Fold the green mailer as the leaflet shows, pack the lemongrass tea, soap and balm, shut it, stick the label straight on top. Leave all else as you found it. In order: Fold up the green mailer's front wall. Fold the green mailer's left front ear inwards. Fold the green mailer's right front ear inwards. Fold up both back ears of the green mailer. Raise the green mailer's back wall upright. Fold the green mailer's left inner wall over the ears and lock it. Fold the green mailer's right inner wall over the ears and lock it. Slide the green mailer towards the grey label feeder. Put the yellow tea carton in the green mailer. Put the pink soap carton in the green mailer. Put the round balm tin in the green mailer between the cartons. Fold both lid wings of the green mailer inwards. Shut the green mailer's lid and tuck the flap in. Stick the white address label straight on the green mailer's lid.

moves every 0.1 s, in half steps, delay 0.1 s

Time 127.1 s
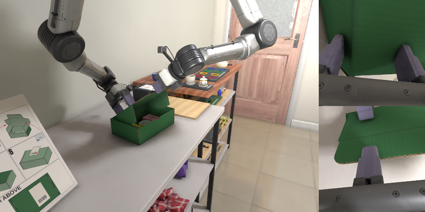C522 R498563444440566546561500579000e595519464 L468593463556570456556429457081e430516416

R507532497503502503500
R507540495505502505500 L503500497498500498500
R505544497505500507500e486508507
R500546502505500505500
R492548510
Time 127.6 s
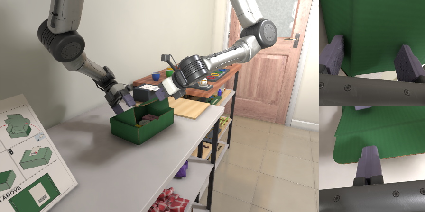C522 R501571441438563547561501579000e594519464 L467593463556571457556429457081e430515416

R482546515502500502500
R475544521
R472542525500500500500
R477538522498500498500 L510500494498502498500
R480532518497500495500 L510502494
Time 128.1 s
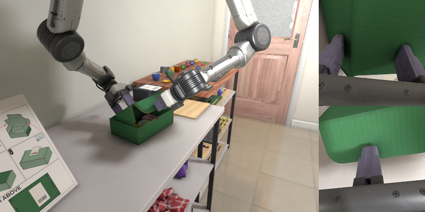C522 R498581444438563547561500579000e589522465 L467593463556571457557430457081e430516416

R482528515493500492500 L507504495502500502500
R487524512490500488500 L507506495503500505500
R492524508487500483500 L508506493505500507500
R492526507485500482500 L508508493508502510500
R497526503485500482500 L508512493510502512500
